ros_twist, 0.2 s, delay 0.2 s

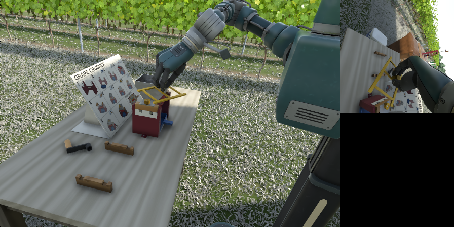R 433 97 1089, 37 -11 -92, 31 95 1, 7, tips 15 35 124, 24 56 126, 6 59 125, -10 42 56, -22 42 51. Base. Camera 145 640 1325, 38 -79 -48, -88 -47 8

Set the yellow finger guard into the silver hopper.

twist: {linear: {x: 0.080, y: -0.105, z: -0.002}, angular: {x: -0.03, y: 0.00, z: -0.70}}
gripper: {position: 0.000}
thumb: {thumb_x: 0.000, thumb_y: 0.000, thumb_z: 0.000}
index: {index_x: 0.000, index_y: 0.000, index_z: 0.000}
middle: {middle_x: 0.000, middle_y: 0.000, middle_z: 0.000}
ring: {ring_x: 0.000, ring_y: 0.000, ring_z: 0.000}
little: {little_x: 0.000, little_y: 0.000, little_z: 0.000}
cmd_vel: {linear: {x: 0.000, y: 0.000}, angular: {z: 0.00}}
